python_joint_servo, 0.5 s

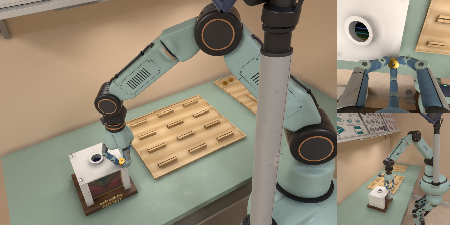R joints -52 33 95 -8 48 170, 317 418 156, -1 1 -100, -40 -92 0, 20, tips 0 -18 146, 15 9 146, -15 9 146. Torso joints 273. Base. Camera -340 584 876, 69 -37 -62, -49 -87 -4
arm.servo_j([-0.899, 0.570, 1.650, -0.136, 0.836, 2.965])
arm.gripper.move(0.020)
arm.move_thumb(0.000, -0.018, 0.146)
arm.move_index(0.015, 0.009, 0.146)
arm.move_middle(-0.015, 0.009, 0.146)
torso.move(0.273)
base.move(0.000, 0.000, 0.000)

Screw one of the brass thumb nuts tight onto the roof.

arm.servo_j([-0.899, 0.572, 1.642, -0.134, 0.844, 2.613])
arm.gripper.move(0.030)
arm.move_thumb(0.000, -0.023, 0.146)
arm.move_index(0.018, 0.011, 0.146)
arm.move_middle(-0.020, 0.012, 0.146)
